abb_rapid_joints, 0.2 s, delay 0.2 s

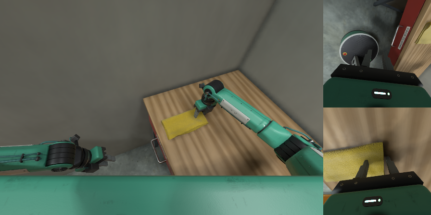R joints 36 34 -50 90 -127 90 16, 573 -223 815, -3 8 -100, 39 -92 -9, 53. L joints 58 76 -110 141 37 -42 -77, 291 229 876, 16 -40 -90, 36 -83 43, 32. Torso joints 730. Base. Head 0 54. Camera 126 1 1511, 58 0 -81, 0 -100 0
T_ROB_R: MoveAbsJ [36.4,34.5,-50.1,90.0,-126.9,90.2,16.2], vmax, fine, tool0;
T_ROB_R: g_MoveTo 52.8;
T_ROB_L: MoveAbsJ [58.1,75.9,-110.2,140.7,36.8,-42.1,-77.2], vmax, fine, tool0;
T_ROB_L: g_MoveTo 31.9;
Set_torso [730.1];
Set_base [0.0,0.0,0.0];
Set_head [0.1,54.5];

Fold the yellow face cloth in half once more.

T_ROB_R: MoveAbsJ [36.4,33.9,-50.3,89.4,-126.8,90.3,16.2], vmax, fine, tool0;
T_ROB_R: g_MoveTo 43.7;
T_ROB_L: MoveAbsJ [58.2,75.9,-110.1,140.7,37.1,-42.1,-77.3], vmax, fine, tool0;
